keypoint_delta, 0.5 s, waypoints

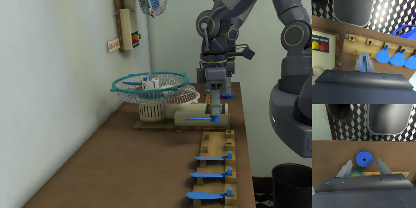R 267 370 1255, 0 100 0, -11 0 -99, 73. L 136 290 792, 0 100 0, -8 0 -100, 9. Base. Camera 407, -2 31 95, 100 8 0

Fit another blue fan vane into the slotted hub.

R500500500500500500500500500 L373404623515501507487501492 B500500500
